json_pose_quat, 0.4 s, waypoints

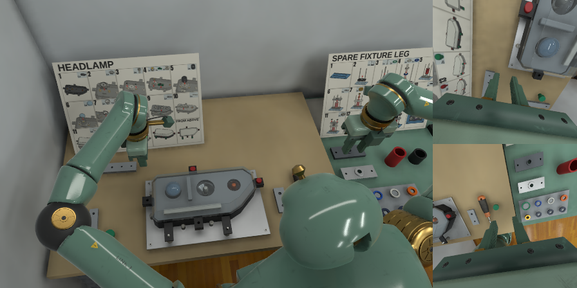R 376 -281 208, 1 -1 -100, -23 -97 0, 32. L 595 245 119, -1 0 -100, -97 25 1, 24. Base. Camera 72 259 902, 52 -24 -82, -37 -93 4
{"right": {"position": [0.376, -0.281, 0.208], "rotation": [0.002, 0.993, -0.116, 0.007], "gripper": 0.032}, "left": {"position": [0.595, 0.245, 0.119], "rotation": [0.001, 0.611, -0.792, -0.003], "gripper": 0.024}, "base": [0.000, 0.000, 0.000]}

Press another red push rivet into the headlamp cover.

{"left": {"position": [0.667, 0.384, 0.101], "rotation": [-0.002, 0.608, -0.794, -0.005]}}
